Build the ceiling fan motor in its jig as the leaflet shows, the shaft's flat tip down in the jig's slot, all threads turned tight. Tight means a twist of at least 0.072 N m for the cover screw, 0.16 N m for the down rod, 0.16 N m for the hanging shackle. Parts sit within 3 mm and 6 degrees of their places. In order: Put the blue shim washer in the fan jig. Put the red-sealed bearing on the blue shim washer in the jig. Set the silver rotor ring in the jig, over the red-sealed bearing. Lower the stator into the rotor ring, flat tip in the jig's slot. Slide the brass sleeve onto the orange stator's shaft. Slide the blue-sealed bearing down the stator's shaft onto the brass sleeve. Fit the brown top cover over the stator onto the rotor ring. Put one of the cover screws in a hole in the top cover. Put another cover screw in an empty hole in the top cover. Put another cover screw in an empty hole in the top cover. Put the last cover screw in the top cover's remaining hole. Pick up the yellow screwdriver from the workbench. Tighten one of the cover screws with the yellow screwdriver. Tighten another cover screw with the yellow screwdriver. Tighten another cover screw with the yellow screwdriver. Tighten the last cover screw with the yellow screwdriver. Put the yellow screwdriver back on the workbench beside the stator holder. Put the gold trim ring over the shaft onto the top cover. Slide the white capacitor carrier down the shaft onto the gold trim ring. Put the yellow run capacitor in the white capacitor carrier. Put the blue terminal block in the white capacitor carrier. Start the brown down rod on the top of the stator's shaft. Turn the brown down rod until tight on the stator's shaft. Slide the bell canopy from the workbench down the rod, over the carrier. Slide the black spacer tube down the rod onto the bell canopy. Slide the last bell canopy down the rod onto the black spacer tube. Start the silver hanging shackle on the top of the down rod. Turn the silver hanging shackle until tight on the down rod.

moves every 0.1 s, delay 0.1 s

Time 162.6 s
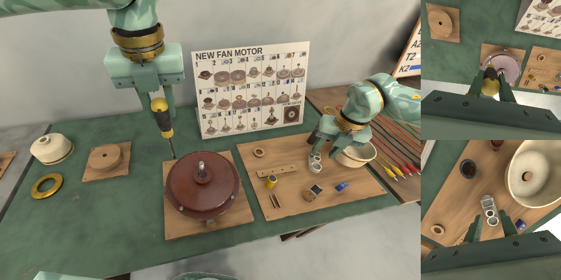C551 R586612328500600500592500462039e624545268 L473558318500600502594499533031e405507297 E506550

L500474495501444500500
L500476491501444500500
L502483483500445500500e509462474
L504490477500444500500e509466474
L505495473500444500500e505480483
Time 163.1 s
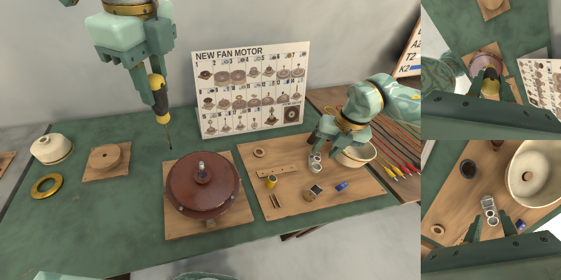C551 R586612328500600500592500462039e624545268 L474547314498600502532499595031e408492288 E506550

L505499472500445500500e501491491
L504501474500448500500e497504503
L504502476500451500500e495516513
L504503477500451500500e495516513
L504507477500450500500e498512510
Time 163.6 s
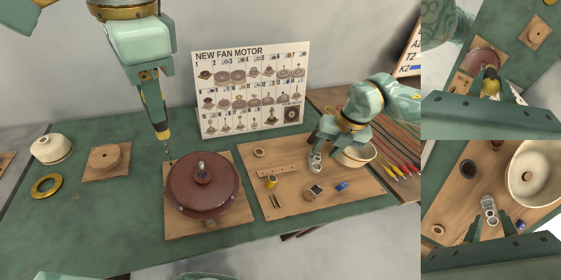C551 R586612328500600500592500462039e624545268 L477545301498600500441499581031e408489286 E506550

L505510476500449500500e500502502
L504515476500446500500e502491493
L504519480500444500500
L503523486500444500500
L501526491500444500500
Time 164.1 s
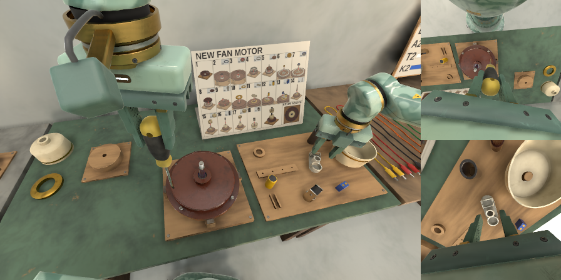C551 R586612328500600500592500462039e624545268 L479551290499600498400499499031e409488285 E506550

L500527495501444500500
L500522498501454500500
L500512499501475500500
hold
hold
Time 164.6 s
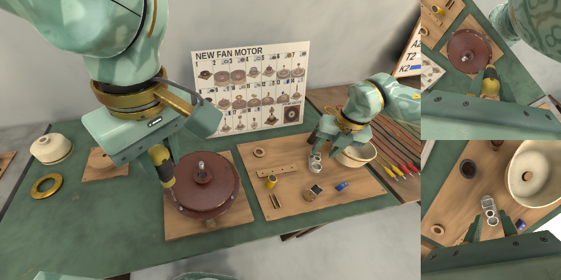C551 R586612328500600500592500462039e624545268 L480563287501600498433499426031e413481280 E506550

hold
L503504497500500499500
L506508494
L505511495
L502512497
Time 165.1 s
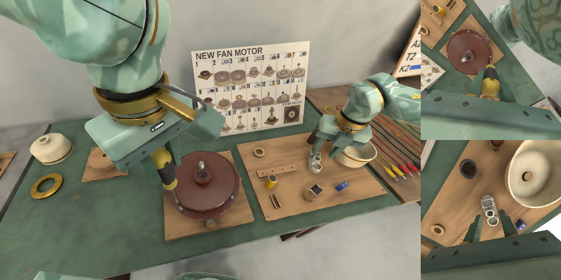C551 R586612328500600500592500462039e624545268 L481564286502600498433500426031e414481281 E506550

L500511499
L499509500
hold
L500503499
hold
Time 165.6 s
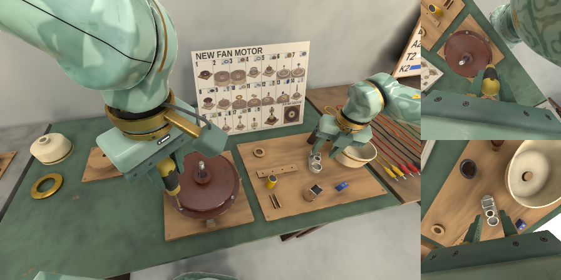C551 R586612328500600500592500462039e624545268 L481568286502600498433500426031e416482283 E506550

hold
L500504500499522500500
L500504500499544500500
L500504500499554499500
L499504500499555499500
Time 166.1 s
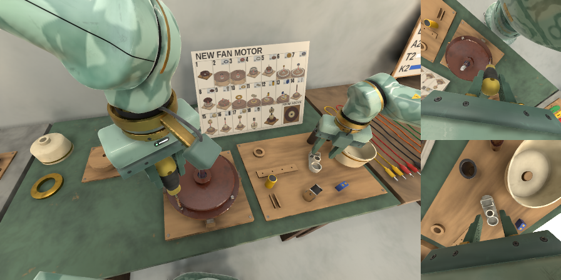C551 R586612328500600500592500462039e623545268 L482568286500600498414499449031e415486286 E506550

L500504500499556499500
L500504500499556499500
L500504500499556499500
L500504500499556499500
L501504500499556499500
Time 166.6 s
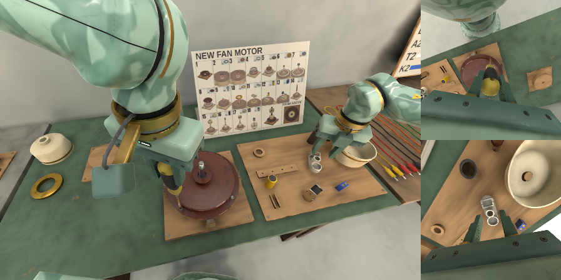C551 R586612328500600500592500462039e624545268 L481568286498600498410499543031e413497295 E506550

L501504500499555499500e500527515
L501504499499555499500e500529515
L500504499499556499500
L500504499499556499500
L500504499499556499500
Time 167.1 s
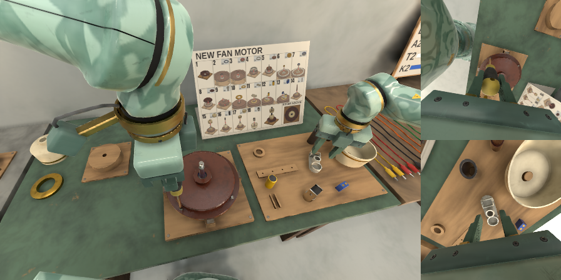C551 R586612328500600500592500462039e624545268 L482568286496600501496499600031e414512303 E506550

L501504499499556499500
L501504500499556499500e502531510
L501504500499555499500
L500504500499555498500
L500504499499556498500
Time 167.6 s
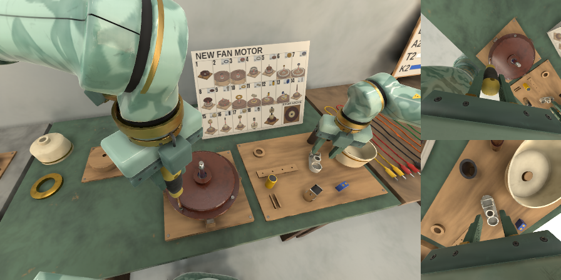C551 R586612328500600500592500462039e624545267 L482568286497600503581500559031e416524308 E506550

L501503499499556498500
L501503499499556499500e502521503
L501503499499555499500e498516502
L500503499499556498500e496509499
L500503499499556498500e494507499
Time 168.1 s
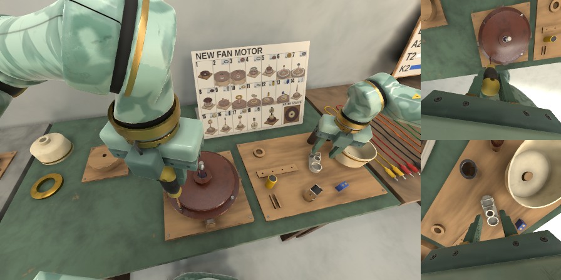C551 R586612328500600500592500462039e624545268 L482568286500600503597501474031e417532309 E506550

L500503499499555498500e494507499
L501503499499555499500e497506500
L501503499499556499500e498506500
L500503500499556498500e498508499
L500503500499556498500e497507499
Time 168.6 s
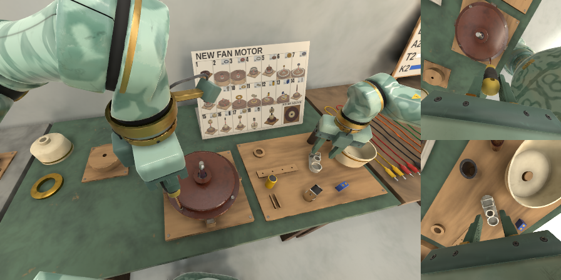C551 R586612328500600500592500462039e624545268 L482568286501600501532501405031e416534309 E506550

L500503500499556498500e498505499
L501503500499556499500
L501503500499552499500
L501503500499533498500
L500503499499513498500
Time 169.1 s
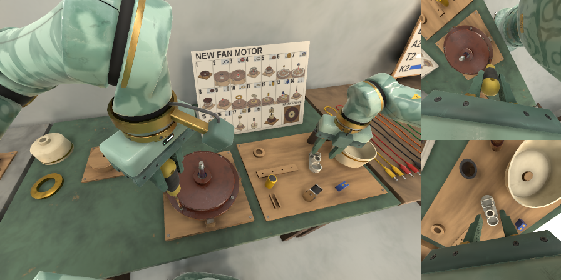C551 R586612328500600500592500462039e624545268 L481569286500600498439499421031e417537309 E506550

L500503499500503498500
hold
hold
L500499500
L499496500499496498500
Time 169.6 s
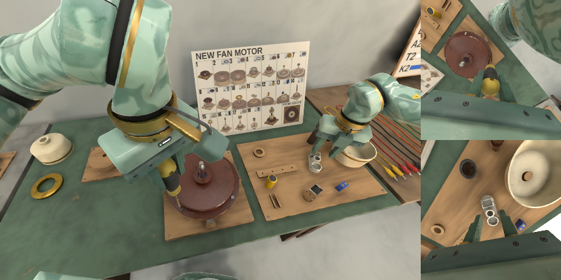C551 R586612328500600500592500462039e624545268 L481569286500600498430499428031e417539310 E506550

L499495500500478499500
L499498499500458500500
L500500499500448500500
L500501500500446500500
L500501500501446500500
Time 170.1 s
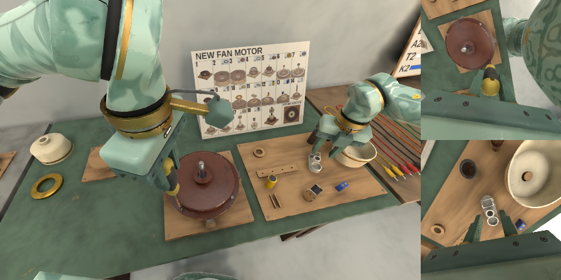C551 R586612328500600500592500462039e624545268 L481567286503600499482499402031e414532308 E506550

L500500499501445500500
L500500499500445500500
L500501499500445500500e498475492
L500501500501445500500
L500501500501446500500
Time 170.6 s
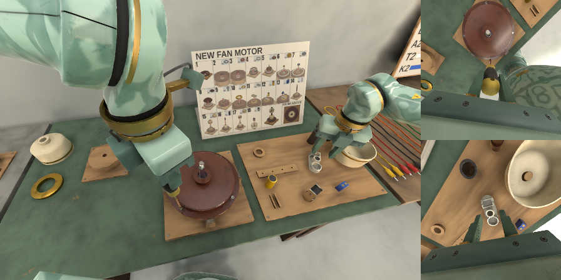C551 R586612328500600500592500462039e624545268 L481567286503600502573499431031e411518304 E506550

L500500500500446500500
L500500500500445500500
L500500500500445501500
L500501500500446501500
L500501500501446500500
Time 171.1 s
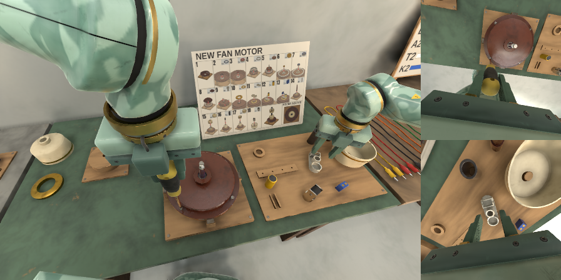C551 R586612328500600500592500462039e624545268 L482567286500600503597500523031e411505299 E506550

L500500500501445500500
L499500499500445500500
L499500499500445500500
L499501500501445500500
L500501500501446501500
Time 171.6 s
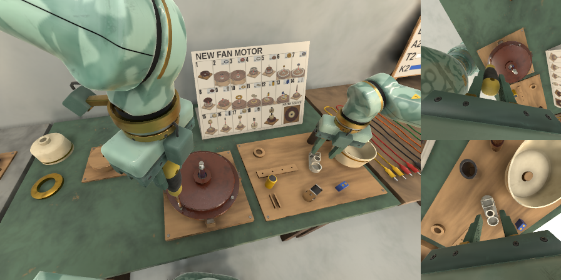C551 R586612328500600500592500462039e624545268 L481567286498600501535499594031e414492291 E506550

L500500500500446500500e506483485
L500500500500445500500e501493493
L499501499500445500500e499498497
L499501499500446500500e499499498
L500500499501446500500e497500499
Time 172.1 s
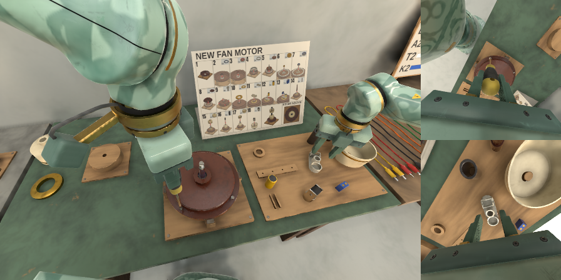C551 R586612328500600500592500462039e624545267 L481567286498600498433500575031e416485286 E506550

L500500499501446500500e497502500
L500501499500446500500e496502500
L499501499500445500500e496502500
L500501499500445500500e496502500
L500501499501445500500e499496495
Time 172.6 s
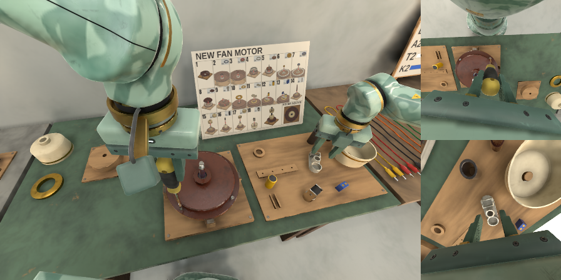C551 R586612328500600500592500462039e624545268 L481567286500600497400500495031e415486286 E506550

L500501499501445500500
L500500499500449500500
L500500499500467500500
hold
hold
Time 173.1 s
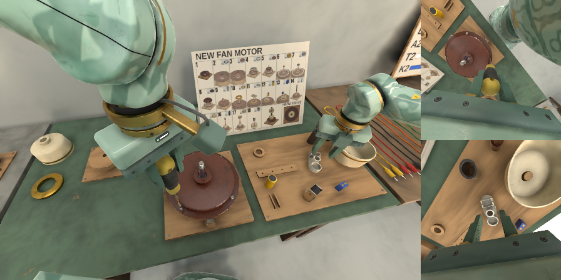C551 R586612328500600500592500462039e623545268 L482567286502600498433500426031e416480280 E506550

L500501500500500500500
L500501499
L499503499
L498505500
L499506500
L500505499500504500500
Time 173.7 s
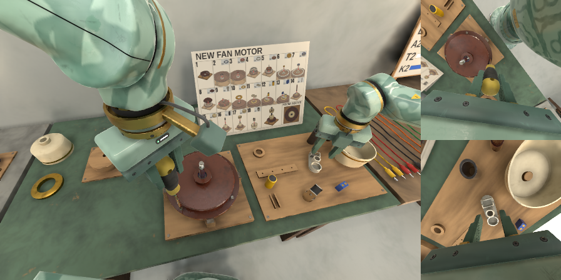C551 R586612328500600500592500462039e624545268 L481568286502600498433500426031e417480280 E506550

L500504499500522501500
L499504499500542500500
L499504500499553500500
L499504501499555500500
L499504500499556500500
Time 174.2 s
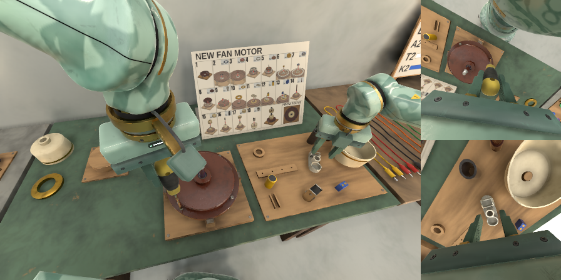C551 R586613328500600500592500462039e624545268 L481569286501600498406500466031e414486286 E506550

L499504500499556500500
L499504500499556500500
L500504500499556500500
L500504499500556500500
L500504499500555500500
